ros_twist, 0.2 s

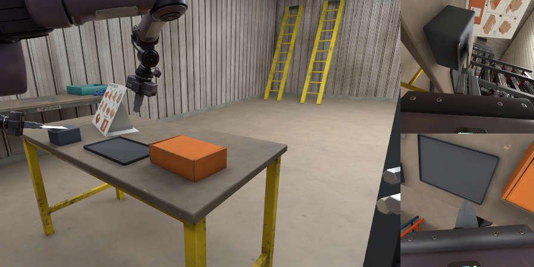R 498 -159 1011, -1 34 -94, 4 -94 -34, 0. L 465 393 904, 63 -75 -21, 24 -7 97, 0. Base. Camera -289 -755 1181, 89 37 -28, 38 -93 -2

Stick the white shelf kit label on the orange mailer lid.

right_twist: {linear: {x: -0.002, y: 0.001, z: 0.001}, angular: {x: 0.00, y: 0.00, z: 0.00}}
right_gripper: {position: 0.000}
left_twist: {linear: {x: -0.053, y: 0.013, z: 0.139}, angular: {x: 0.02, y: 0.07, z: -0.03}}
left_gripper: {position: 0.000}
cmd_vel: {linear: {x: 0.000, y: 0.000}, angular: {z: 0.00}}
